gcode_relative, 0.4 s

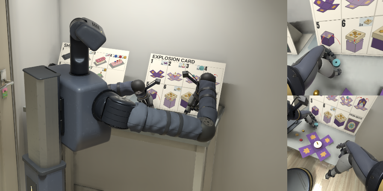R 584 -82 122, -36 23 -90, 84 50 -21, 72, tips 15 -12 123, 15 106 124, 6 44 74, -10 40 66, -21 39 60. L 653 223 16, 38 -25 -89, -55 -83 0, 27, tips 15 -17 124, 15 -76 126, 6 -43 75, -10 -40 66, -21 -39 60. Base. Camera -809 -1343 921, 62 70 -36, 76 -65 4

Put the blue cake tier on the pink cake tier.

T1 G91 G1 X0.0 Y0.0 Z0.0 A0.0 B0.0 C0.0 S71.7
T2 G91 G1 X-0.1 Y0.2 Z-0.3 A0.0 B0.0 C0.0 S12.0
T2 M100 (thumb) 0.1 -13.2 0.0
T2 M100 (index) 0.0 12.2 0.0
